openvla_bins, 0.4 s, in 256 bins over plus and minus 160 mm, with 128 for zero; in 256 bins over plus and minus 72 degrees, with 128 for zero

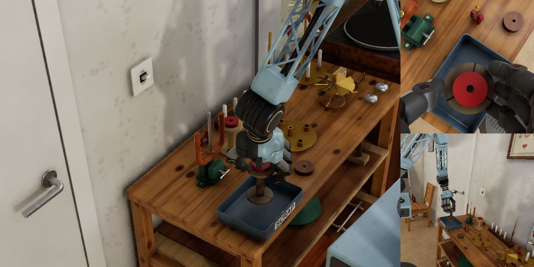R 150 82 1676, 8 47 88, 99 3 -10, 65, tips 0 -42 176, 30 36 177, 0 46 178, -30 36 177. Camera 1223, -4 -80 -59

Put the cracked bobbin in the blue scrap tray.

129 153 146 128 128 128 83 128 130 128 128 127 128 128 127 127 128 127 128
